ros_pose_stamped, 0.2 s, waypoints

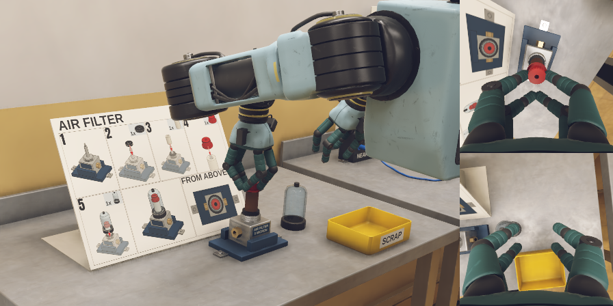R 512 -244 176, 43 -1 -90, -2 -100 0, 50, tips 18 -33 131, 19 33 131, -19 33 131, -19 -33 131. L 489 22 143, 0 0 -100, -95 -33 0, 20, tips 18 19 131, 19 -18 131, -19 -6 127, -19 5 127. Base. Camera -535 913 585, 75 -61 -27, -62 -78 6
right_pose: {position: {x: 0.5124, y: -0.2443, z: 0.1757}, orientation: {x: 0.976, y: -0.011, z: 0.220, w: 0.002}}
right_gripper: {position: 0.0501}
right_thumb: {thumb_x: 0.0183, thumb_y: -0.0333, thumb_z: 0.1306}
right_index: {index_x: 0.0186, index_y: 0.0330, index_z: 0.1314}
right_middle: {middle_x: -0.0186, middle_y: 0.0332, middle_z: 0.1313}
right_ring: {ring_x: -0.0186, ring_y: -0.0331, ring_z: 0.1314}
left_pose: {position: {x: 0.4887, y: 0.0222, z: 0.1430}, orientation: {x: -0.814, y: 0.580, z: 0.001, w: 0.002}}
left_gripper: {position: 0.0201}
left_thumb: {thumb_x: 0.0184, thumb_y: 0.0185, thumb_z: 0.1306}
left_index: {index_x: 0.0186, index_y: -0.0178, index_z: 0.1310}
left_middle: {middle_x: -0.0186, middle_y: -0.0065, middle_z: 0.1269}
left_ring: {ring_x: -0.0186, ring_y: 0.0049, ring_z: 0.1267}
base: {forward: 0.0000, left: 0.0000, turn_left: 0.000}

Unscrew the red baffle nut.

right_pose: {position: {x: 0.5123, y: -0.2446, z: 0.1757}, orientation: {x: 0.976, y: -0.011, z: 0.219, w: 0.001}}
right_gripper: {position: 0.0502}
right_thumb: {thumb_x: 0.0184, thumb_y: -0.0341, thumb_z: 0.1302}
right_index: {index_x: 0.0186, index_y: 0.0329, index_z: 0.1314}
right_middle: {middle_x: -0.0186, middle_y: 0.0331, middle_z: 0.1314}
right_ring: {ring_x: -0.0186, ring_y: -0.0330, ring_z: 0.1314}
left_pose: {position: {x: 0.4793, y: 0.0135, z: 0.1434}, orientation: {x: -0.964, y: 0.267, z: 0.002, w: 0.002}}
left_gripper: {position: 0.0057}
left_thumb: {thumb_x: 0.0191, thumb_y: 0.0028, thumb_z: 0.1248}
left_index: {index_x: 0.0186, index_y: 0.0062, index_z: 0.1200}
left_middle: {middle_x: -0.0186, middle_y: 0.0036, middle_z: 0.1215}
left_ring: {ring_x: -0.0186, ring_y: -0.0050, ring_z: 0.1212}
base: {forward: 0.0001, left: -0.0001, turn_left: 0.000}
